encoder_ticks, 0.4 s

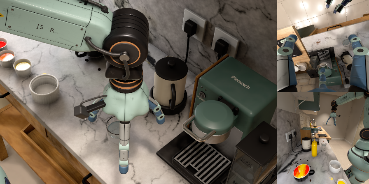R joints 1 2 101 0 73 -91, 411 -7 318, 0 0 -100, 0 100 0, 142, tips 0 -82 147, 71 41 147, -71 41 147. Torso joints 318. Camera 432 -558 1035, 0 68 -73, 100 2 3
2059,2068,3199,2049,2876,1012,142,0,-82,147,71,41,147,-71,41,147,318

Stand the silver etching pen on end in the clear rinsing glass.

2005,2066,3212,2045,2866,1067,125,0,-70,147,60,34,147,-60,34,147,318
